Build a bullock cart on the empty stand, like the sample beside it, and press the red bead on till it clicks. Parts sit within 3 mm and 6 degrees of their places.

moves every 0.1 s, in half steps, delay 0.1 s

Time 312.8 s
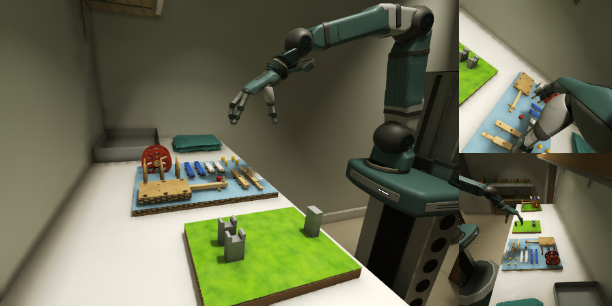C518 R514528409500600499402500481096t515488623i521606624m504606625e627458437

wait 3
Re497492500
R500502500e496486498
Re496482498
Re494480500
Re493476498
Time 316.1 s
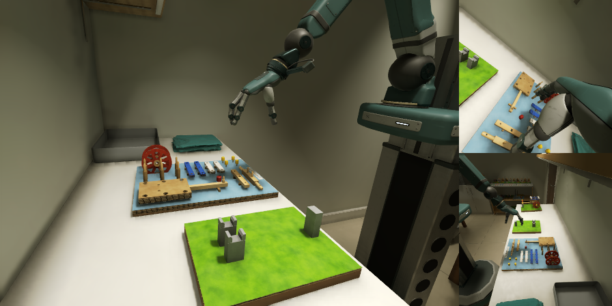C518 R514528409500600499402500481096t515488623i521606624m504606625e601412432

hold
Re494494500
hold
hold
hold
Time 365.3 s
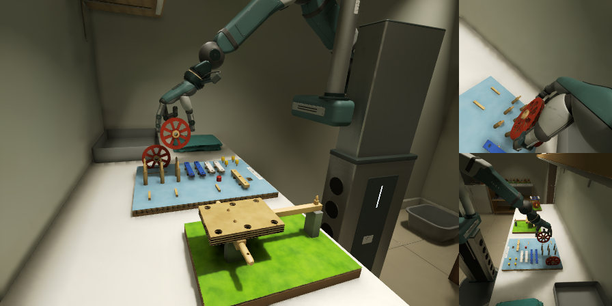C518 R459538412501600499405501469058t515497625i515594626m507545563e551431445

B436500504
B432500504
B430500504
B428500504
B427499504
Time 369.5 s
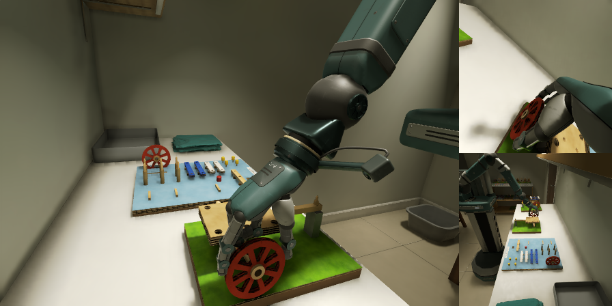C518 R507560314502600496406501467058t515497625i515594626m507545563e580436348

R498502507
R498498507501500501500
R498498510
R497500511
R497500511
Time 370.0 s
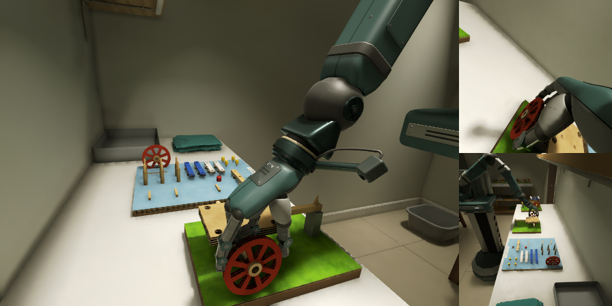C518 R506561316501600497405500467058t515497625i515594626m507545563e580436349

R497500511501502501500
R497500514
R497500514
R497500511
R497500511
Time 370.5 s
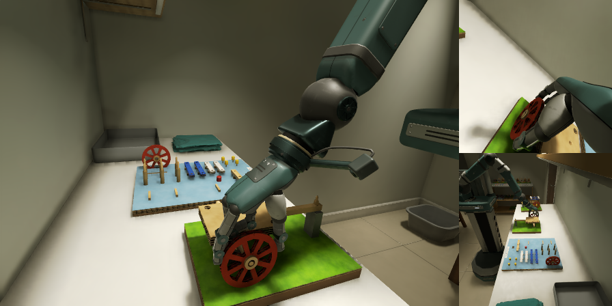C518 R505561319501600498405500468058t515497625i515594626m507545563e579436351

R497500511501500501500
R497500511
R497498511
R497498511501502499500
R497500511
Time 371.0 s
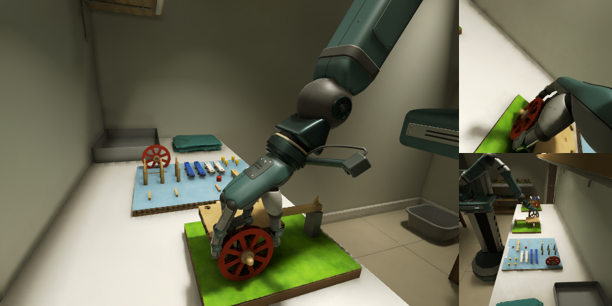C518 R504561322500600499405499468058t515497625i515594626m507545563e579436352

R495500513
R497500511501500501500
R498500510
hold
hold
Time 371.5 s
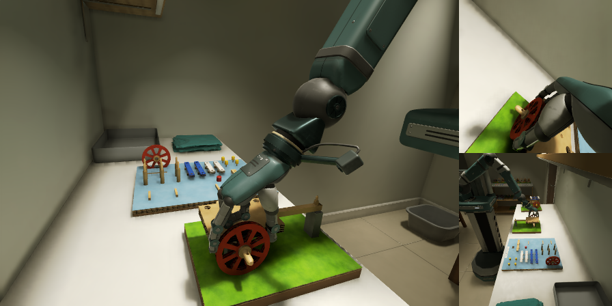C518 R504561324500600500405500469058t515497625i515594626m507545563e578436353

hold
Rt499504501i500496501
Rt500501500i500499500
Rt500498500i500502500
Rt500496500i500504500
Rt500494499i500507499m500500502
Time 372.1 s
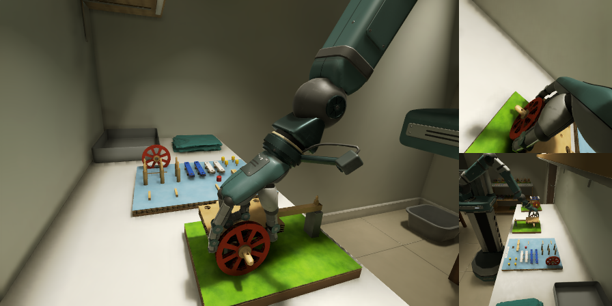C518 R504561324500600500405500469062t515494625i515598626m507545563e578436353

Rt500494498i500508498m500499506
hold
Rm500500506
Rt500499500m499500506
R500496500t502499500
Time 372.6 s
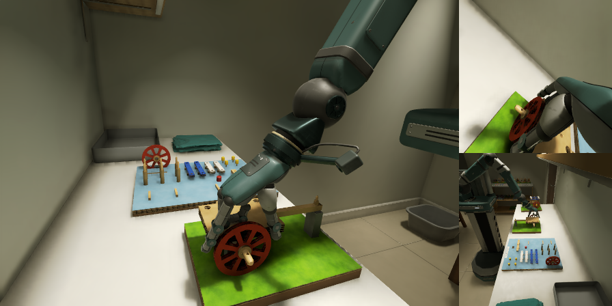C518 R504561324500600500405500469071t515489623i515605624m506544571e578436353

R500490500t500499500
R501484501m500500501
R503476500
R501470501
R500470500
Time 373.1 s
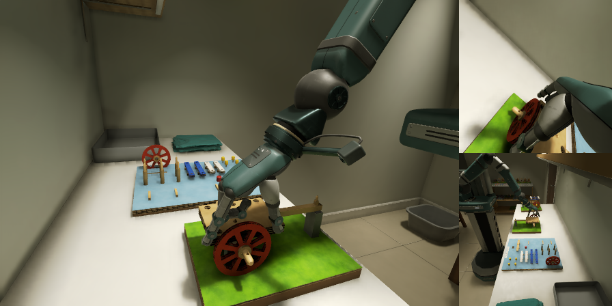C518 R504557324500600500405500469072t515488623i515605624m506544574e580434354

R500478500
R500488500
hold
hold
R495494507t500503501i500497501
R491488517500504500500t500512501i500489501
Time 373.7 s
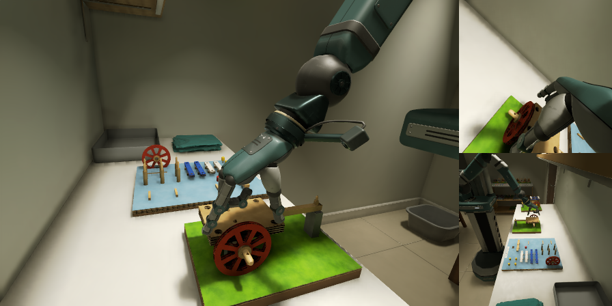C518 R504553325500600500405500469072t515488623i515605624m506544574e582431354

R480490534500508500500i500489501
R472496553500510500500t500512500i500487500
R464502573500514500500t500511500i500488500
R459506592500518500500t500513500i500487500
R459508600500520500500t500513500i500487500
